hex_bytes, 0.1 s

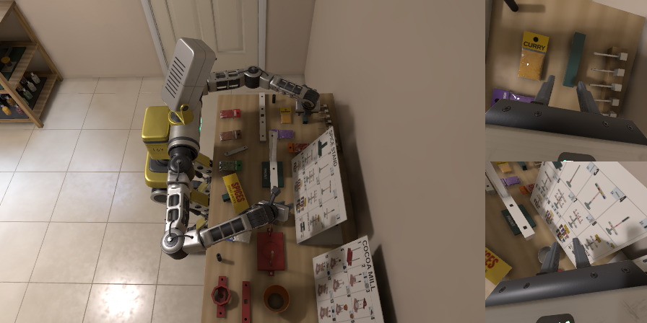R 123 1185 566, 54 66 53, 84 -34 -43, 26. L 264 1327 1140, 0 93 37, 100 1 -3, 44. Base. Camera 1402, -3 84 54, 100 4 0

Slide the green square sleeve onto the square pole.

800800800800800800C3387082286B80587E8089A5800800800
